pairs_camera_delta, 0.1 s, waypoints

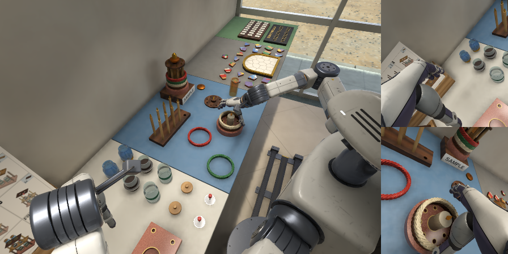R 203 -51 997, 3 67 74, -62 -57 54, 96, tips 15 -32 111, 22 125 111, 4 124 113, -13 122 112, -28 116 94. L -216 181 468, 3 67 74, 68 53 -51, 96, tips 15 12 123, 21 -106 124, 4 -106 125, -13 -107 122, -28 -104 102. Base. Camera 792, -3 -67 -74

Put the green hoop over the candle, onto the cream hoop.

R: position x=-20 y=+40 z=-50 rotation rx=-0.1 ry=-0.2 rz=-0.5 thumb thumb_x=+0 thumb_y=+0 thumb_z=-1 index index_x=+0 index_y=+0 index_z=+0 middle middle_x=+0 middle_y=+1 middle_z=-1 ring ring_x=+0 ring_y=+3 ring_z=-3 little little_x=-1 little_y=+5 little_z=-5 | L: position x=+0 y=+0 z=+0 | base forward=+0 left=-1 turn_left=+0.0
